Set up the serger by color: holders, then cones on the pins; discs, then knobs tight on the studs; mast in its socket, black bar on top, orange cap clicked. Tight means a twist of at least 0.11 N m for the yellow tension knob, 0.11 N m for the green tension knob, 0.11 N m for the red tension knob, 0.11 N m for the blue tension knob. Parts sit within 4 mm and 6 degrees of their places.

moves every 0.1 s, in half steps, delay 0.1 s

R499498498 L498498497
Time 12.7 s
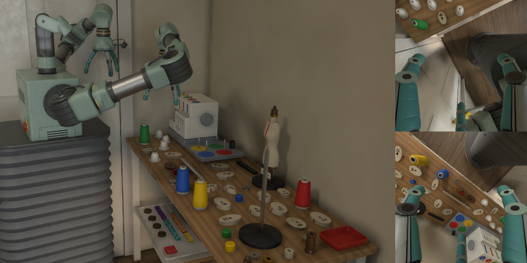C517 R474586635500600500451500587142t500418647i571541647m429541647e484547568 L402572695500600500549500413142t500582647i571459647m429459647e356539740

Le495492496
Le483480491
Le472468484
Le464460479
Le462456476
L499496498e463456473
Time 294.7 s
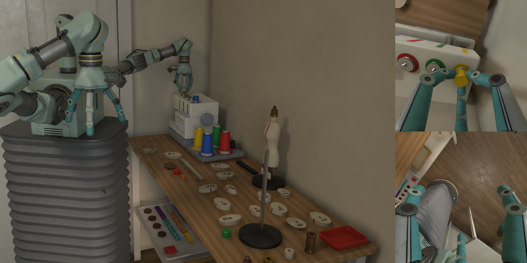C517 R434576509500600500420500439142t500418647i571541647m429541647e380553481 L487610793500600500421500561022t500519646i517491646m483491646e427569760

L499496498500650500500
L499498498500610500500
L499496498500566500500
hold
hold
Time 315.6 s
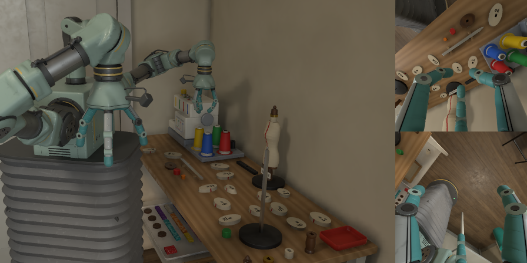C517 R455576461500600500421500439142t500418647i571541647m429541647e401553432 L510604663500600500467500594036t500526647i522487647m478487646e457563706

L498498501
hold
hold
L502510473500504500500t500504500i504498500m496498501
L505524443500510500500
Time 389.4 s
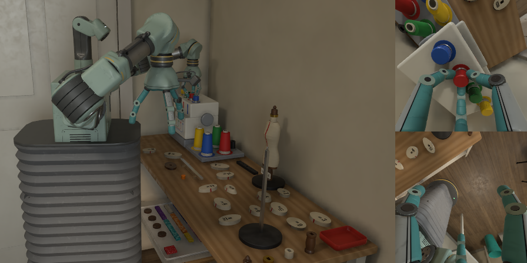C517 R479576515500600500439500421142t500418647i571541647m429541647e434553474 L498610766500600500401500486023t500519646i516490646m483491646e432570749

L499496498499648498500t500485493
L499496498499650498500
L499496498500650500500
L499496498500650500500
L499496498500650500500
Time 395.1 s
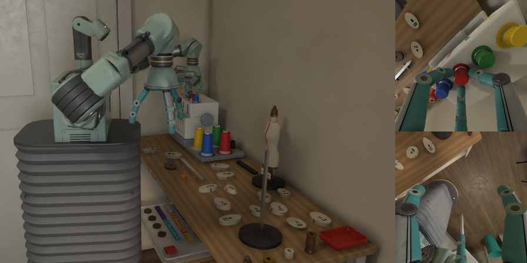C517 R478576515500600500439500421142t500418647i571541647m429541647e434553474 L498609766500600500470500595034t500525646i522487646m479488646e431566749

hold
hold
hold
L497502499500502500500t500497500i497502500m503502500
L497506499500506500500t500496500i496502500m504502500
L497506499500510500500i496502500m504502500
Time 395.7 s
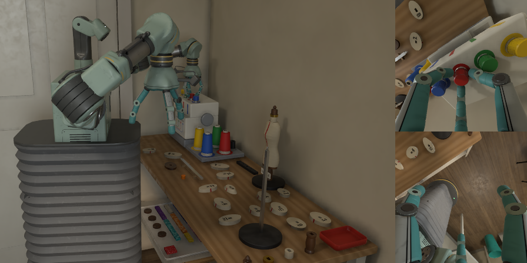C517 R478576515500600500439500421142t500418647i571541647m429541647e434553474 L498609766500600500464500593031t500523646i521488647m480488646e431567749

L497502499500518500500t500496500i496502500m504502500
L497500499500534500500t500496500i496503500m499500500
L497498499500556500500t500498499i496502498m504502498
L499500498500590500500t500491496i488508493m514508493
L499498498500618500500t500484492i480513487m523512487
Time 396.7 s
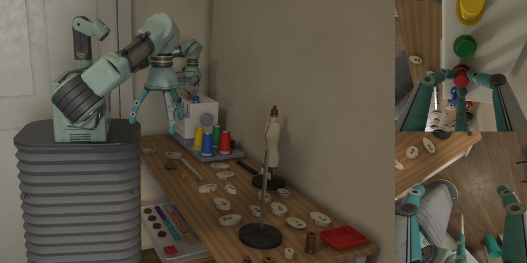C517 R478576515500600500439500421142t500418647i571541647m429541647e434553474 L498610766500600500567500574023t500519646i516490646m483490646e431564749

L499498498500648500500
L499498498500628500500
L499496498500606500500
L499496498499586498500t500488495i485510492m517509491
L499496498499578498500t500489495
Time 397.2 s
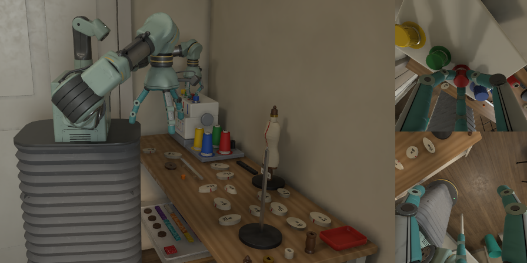C517 R478576515500600500439500421142t500418647i571541647m429541647e434553474 L498610766499600500600501495022t500519645i516490646m483491646e431562748

L499496498499574498500
L498498497500574500500t500486494i483512490m520509490
L498498497500572500500t500485492i481513488m522510487
L498498497500570500500t500483491i480515486m525511485
L498498497500558500500
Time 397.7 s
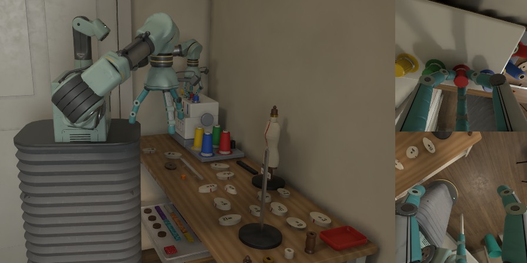C517 R478576515500600500439500421142t500418647i571541647m429541647e434553474 L498610767500600500586500449022t500519645i515490646m482492646e431561748

L498496497500544500500i481515487m526510485
L498496497500532500500m526509486
L496496498500496500500
hold
hold
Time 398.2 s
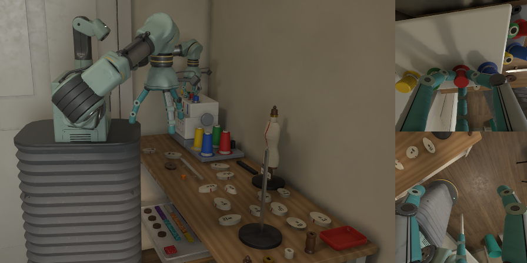C517 R478576515500600500439500421142t500418647i571541647m429541647e434553474 L498610767500600501573501431022t500519645i515489645m481492646e431561748

Li482516488m527508486
hold
L497496499500502500500
L497496499500514500500
L497498499500524500500
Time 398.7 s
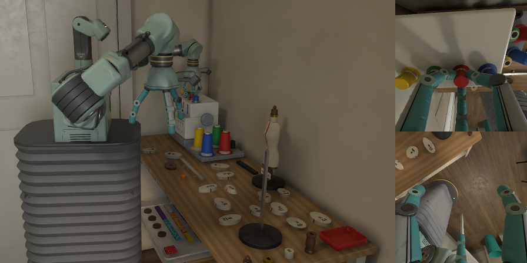C517 R478576515500600500439500421142t500418647i571541647m429541647e434553474 L498610766499600500576501435022t500519645i515490645m482491646e431561748

L497496499500524500500
L497496499499518498500
Lm527507485
hold
hold
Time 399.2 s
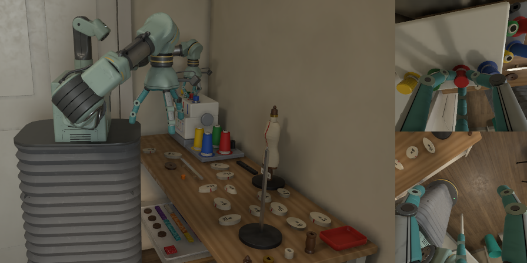C517 R478576515500600500439500421142t500418647i571541647m429541647e434553474 L498610767500600500568500427022t500519645i515490645m481492646e431561748

hold
Lt500491497i491509495m514505494
Lt500501500i499500500m501500500
L496498498t500501500i501499500m499499500
Lt500502500i503499500m498498500
Lt500503499i503499499m498498499
Lm498498500
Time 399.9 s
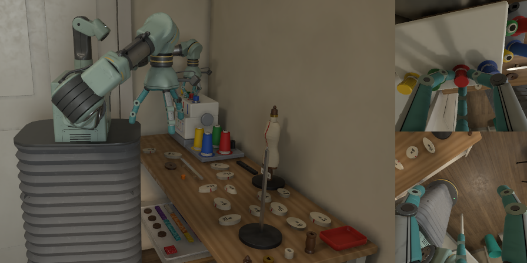C517 R478576515500600500439500421142t500418647i571541647m429541647e434553474 L498610766500600500568500427028t500522646i517488646m479491647e430561748

hold
Li503499500m499498500
L497480499500496500500t500501501i503500501
L495452496500492500500i503500501m500498500
L475444482502482499500t500501501i502500501
L443466460500470500500t500501501
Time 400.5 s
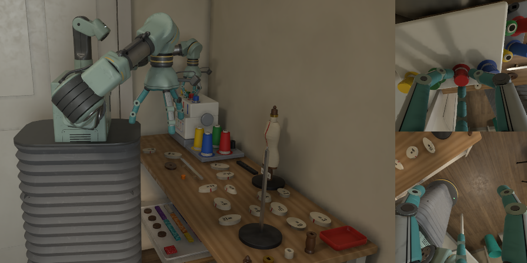C517 R478576515500600500439500421142t500418647i571541647m429541647e434553474 L498607766500600500569500428034t500525646i521487646m477488646e430558747

L411504437500458500500
L397540422500450500500i501500500m500499500
L405562408500446500500
L427576394500446500500
L454580381498446501500
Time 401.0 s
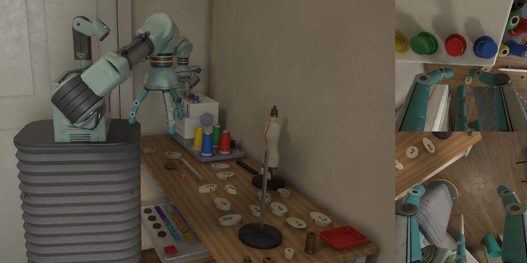C517 R478576515500600500439500421142t500418647i571541647m429541647e434553474 L483610754501600501587500450035t500526647i522487646m478487646e412567754

L478582373498450501500
L496582369498452501500
L511582367498458501500
L520580367500460500500
L529578366500460500500
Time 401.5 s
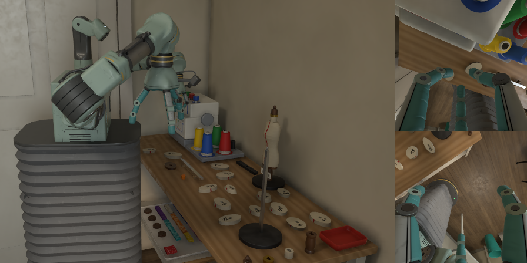C517 R478576515500600500439500421142t500418647i571541647m429541647e434553474 L480627730500600501598500480036t500526647i522487646m478487646e416572754

L535576367499460498500e598506474
L537576368499458498500
L538576370497458499500
L538576370497456499500
L538576370499456498500
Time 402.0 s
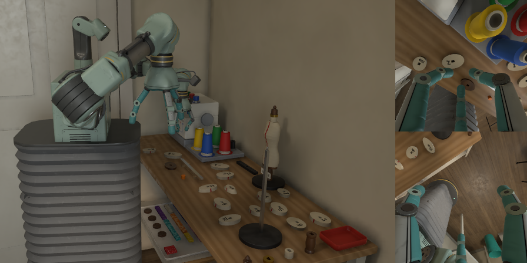C517 R478576515500600500439500421142t500418647i571541647m429541647e434553474 L487642704500600501600500506036t500526647i522487646m478487646e437575748

L538576370499456498500
L537572375499458498500
L532562390499462498500
L524548416499470498500
L514528450
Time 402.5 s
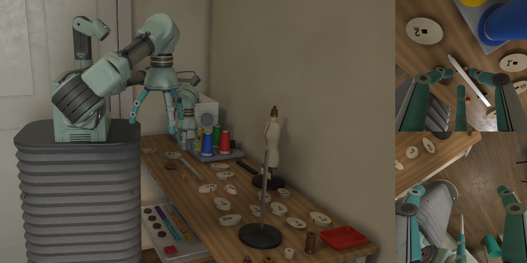C517 R479576515500600500439500421142t500418647i571541647m429541647e434553474 L495656680500600500594500533036t500526647i522487646m478487646e457584736

L504512476
hold
hold
hold
hold
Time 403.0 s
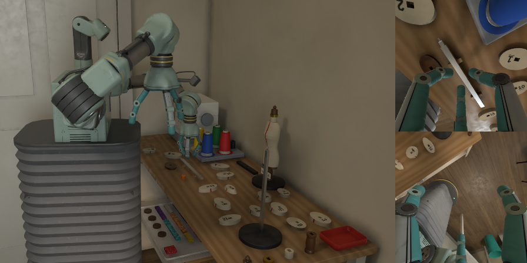C517 R478576515500600500439500421142t500418647i571541647m429541647e434553474 L496659676500600500592500539036t500526647i522487646m478487646e459586734

hold
hold
L498498504
L499498505
hold
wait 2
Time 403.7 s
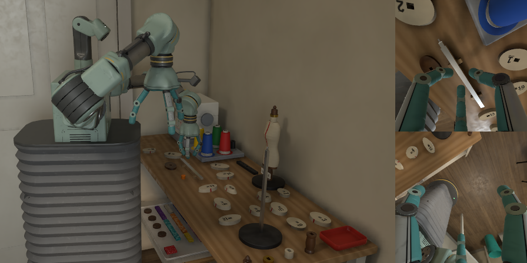C517 R478576515500600500439500421142t500418647i571541647m429541647e434553474 L497659676500600500592500538036t500526647i522487646m478487646e459586734

Lt500497500i508496500m492496500
hold
Li508495500m492496500
Li508495500m492495500
hold
hold
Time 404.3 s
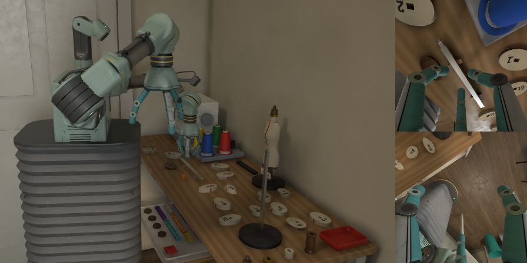C517 R478576515500600500439500421142t500418647i571541647m429541647e434553474 L497659676500600500592500539049t500523647i533481646m467481646e459586734

Li502499500m498499500
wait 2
L496514500
L494532501
L494548501500502500500
L494554501
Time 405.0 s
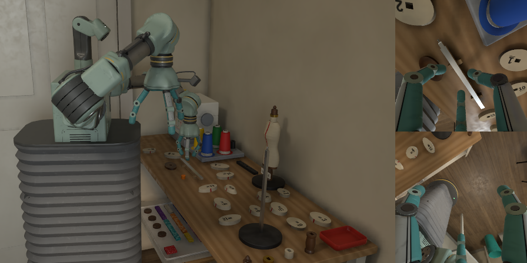C517 R478576515500600500439500421142t500418647i571541647m429541647e434553474 L496662676500600500592500539054t500523647i535480646m465480646e459588734

L496548500
L496540500
L496526500
hold
hold
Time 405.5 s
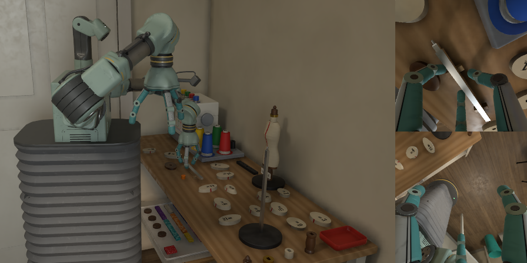C517 R478576515500600500439500421142t500418647i571541647m429541647e434553474 L496670676500600500593500538054t500523647i535480646m465480646e459593733

hold
L498498501
hold
Lt500492500i496502500m504502500
Lt500491500
Lt500490499i496502500m504502500
Lt500489497
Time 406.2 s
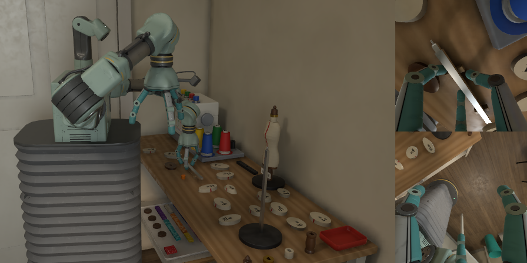C517 R478576515500600500439500421142t500418647i571541647m429541647e434553474 L496670676500600500593500538045t500516647i532481646m467481646e459593733

Lt500488496
Lt500489496
Lt500489496m501502500
Lt500489496i500504500m501504500
Lt500489496i499507500m502507500
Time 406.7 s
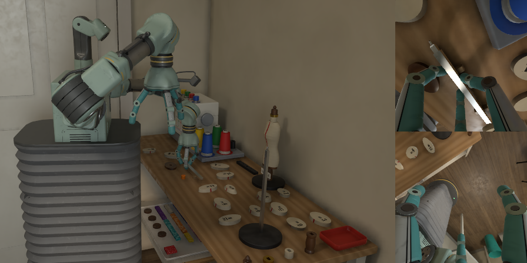C517 R478576515500600500439500421142t500418647i571541647m429541647e434553474 L496670676500600500593500538037t500505645i531479647m469479647e459593733

Lt500488495i499510500m502510499
Lt500487493i498512499m503512498
Lt500486491i497512498m504513497
hold
hold
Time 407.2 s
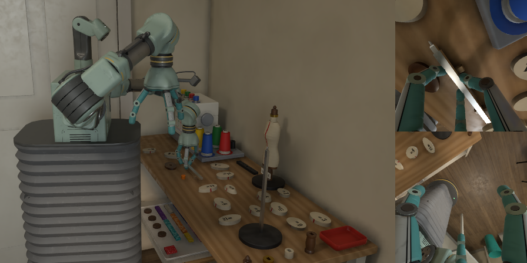C517 R478576515500600500439500421142t500418647i571541647m429541647e434553474 L496670676500600500593500538036t500504646i531480647m469480647e459593733

L498480501
L498462501
L498446501e500462504
L498444501
L498458501
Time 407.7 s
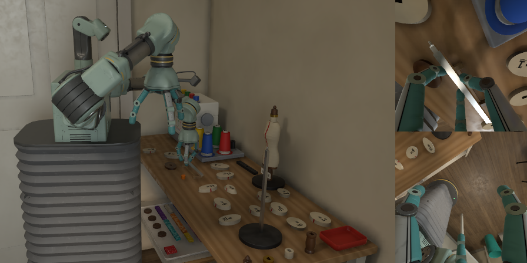C517 R478576515500600500439500421142t500418647i571541647m429541647e434553474 L496664676500600500593500538036t500505646i531480647m469480647e459589734

hold
hold
hold
hold
L499490494488486500500
L500484484478472502500
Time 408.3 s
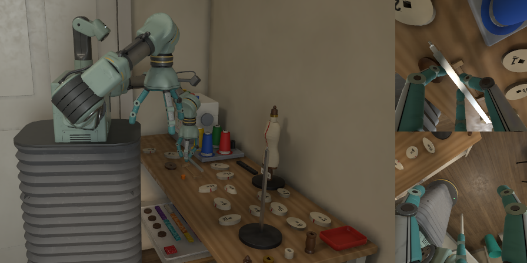C517 R479576515500600500439500421142t500418647i571541647m429541647e434553474 L496662676500600500593500538036t500505646i531480647m469480647e459587734

L503474475464454503500
L505468469455446503500
L508462467449440505500
L511458468446438507500
L514454468445438510500
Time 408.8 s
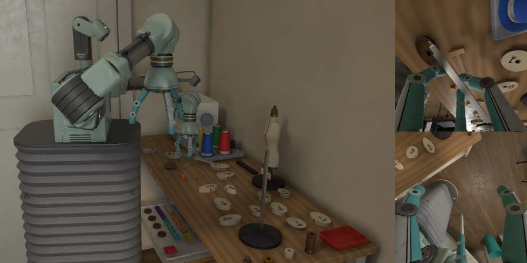C517 R478576515500600500439500421142t500418647i571541647m429541647e434553474 L497657670502597476577514562036t500505646i531480647m469480647e451593740

L515452467443438511500
L518450468443440511500
L521448469443442513500
L523446472443444513500
L526444473441446514500
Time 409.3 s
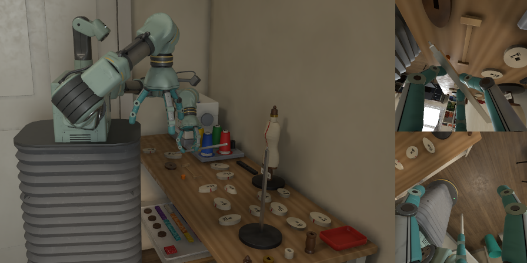C517 R478576515500600500439500421142t500418647i571541647m429541647e434553474 L501647663511582444546546576036t500505646i531480647m469481647e442600744

L528442476439446515500
L531440477438448516500
L533438480439450518500
L536438483437452519500
L538436486437454519500
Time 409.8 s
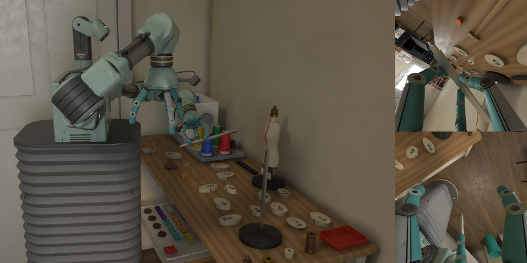C517 R478576515500600500439500421142t500418647i571541647m429541647e434553474 L507636657527557423513577562036t500505646i531480647m469481647e435606746

L539436488434454519500e478532499
L541434494434456519500e480532498
L540434497434458519500e483536494
L543434505433460517500e485542490
L544434507433460517500e487546487
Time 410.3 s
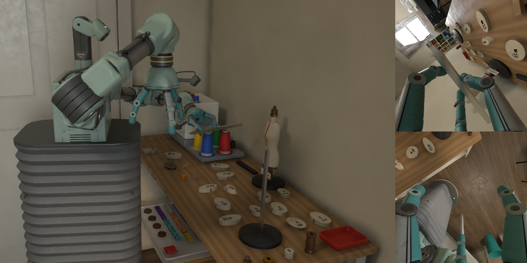C517 R478576515500600500439500421142t500418647i571541647m429541647e434553474 L516623655546526415489596524036t500505646i531480647m469481647e431613745

L545434513430462516500e491548485
L545434517430462516500e493550481
L545436524431464513500e497550479
L545436532430464512500e499552475
L543436540431466509500
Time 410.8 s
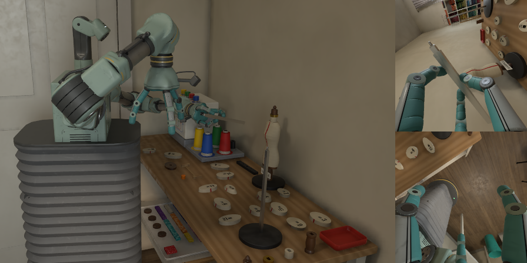C517 R478576515500600500439500421142t500418647i571541647m429541647e434553474 L526610659566495425478594475036t500505646i531480647m469481647e429621742

L541438545430466507500
L539440553431466506500
L538442559433466505500e507566456
L536444567434464502500e508574446
L535448574434464502500e511582433
